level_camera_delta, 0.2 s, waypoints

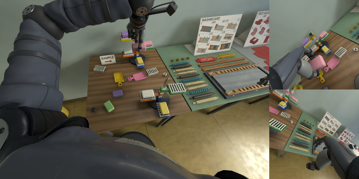R 498 276 168, 1 100 0, 6 0 100, 70, tips 15 4 125, 23 89 126, 6 89 125, -10 40 66, -22 39 59. L 21 267 437, -1 100 -2, 8 -2 -100, 41, tips 15 -17 124, 24 -73 125, 6 -73 126, -10 -42 56, -22 -42 51. Base. Head 18 57. Camera 1376, 0 84 54, 100 0 0

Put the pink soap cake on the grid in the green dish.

R500500500i500500500m500499500r500500500l500500500 L555501465499501499485t501482497i499509498m500508498r500500501l500500500 B500500500
